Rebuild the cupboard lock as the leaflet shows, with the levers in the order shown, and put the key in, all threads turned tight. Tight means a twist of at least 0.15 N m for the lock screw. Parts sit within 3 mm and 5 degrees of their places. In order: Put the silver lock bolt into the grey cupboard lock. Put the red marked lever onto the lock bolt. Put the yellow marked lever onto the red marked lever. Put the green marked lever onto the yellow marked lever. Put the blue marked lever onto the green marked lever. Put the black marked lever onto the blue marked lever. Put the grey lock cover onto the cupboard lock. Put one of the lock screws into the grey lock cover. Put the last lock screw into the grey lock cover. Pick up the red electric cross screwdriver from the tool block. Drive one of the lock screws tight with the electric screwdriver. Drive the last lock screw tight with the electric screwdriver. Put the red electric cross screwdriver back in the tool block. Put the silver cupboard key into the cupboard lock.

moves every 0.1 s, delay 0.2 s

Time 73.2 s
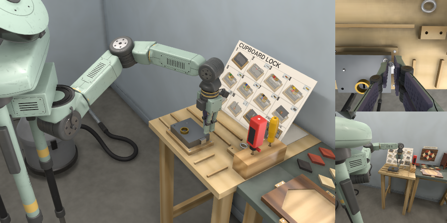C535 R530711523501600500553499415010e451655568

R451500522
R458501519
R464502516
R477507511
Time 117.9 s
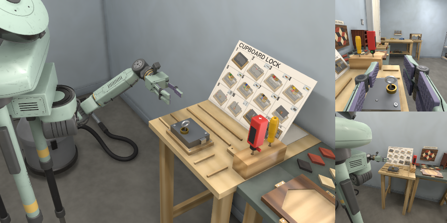C535 R503691545554501416416499446046e396736572

done
